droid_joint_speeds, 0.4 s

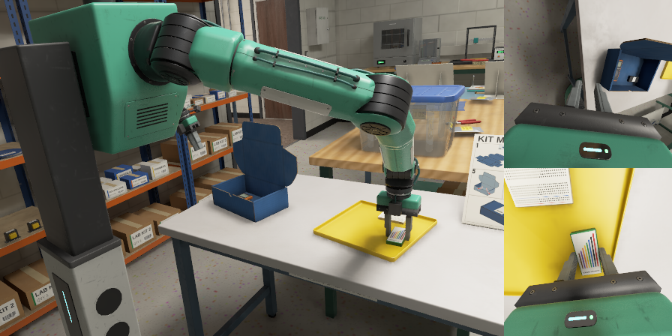R joints 57 56 -94 70 81 -54 11, 562 -500 19, 0 -1 -100, 13 -99 1, 43. L joints 75 66 -100 104 91 -49 27, 543 321 197, 13 -36 -93, -14 -93 34, 26. Torso joints 824. Base. Camera -438 -880 590, 70 65 -31, 66 -75 -9

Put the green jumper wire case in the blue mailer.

[0.14, 0.23, 0.04, 0.61, -0.20, -0.24, 0.43, 0.70, 0.00, 0.00, 0.00, 0.00, 0.00, 0.00, 0.00, 0.77, 0.000, 0.000, 0.000, 0.000]
